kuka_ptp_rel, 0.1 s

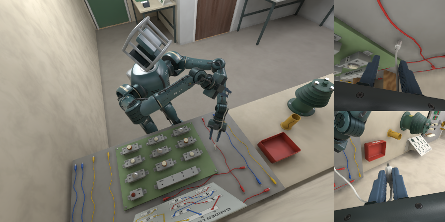R joints 124 18 -90 84 101 -58 87, 529 70 440, 53 54 -65, 3 75 66, 12. L joints 95 26 -113 84 110 -32 -32, 564 3 84, 25 -58 -77, 96 23 14, 36. Torso joints 371. Base. Camera 677 -475 1005, -44 40 -80, 75 66 -9

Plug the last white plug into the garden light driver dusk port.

R: PTP_REL {A1 -0.61, A2 -0.20, A3 0.36, A4 -1.65, A5 0.36, A6 -0.13, A7 -1.90}
R: GRIP(0.0)
L: PTP_REL {A1 -1.45, A2 0.67, A3 3.13, A4 -3.43, A5 3.73, A6 -4.60, A7 -5.05}
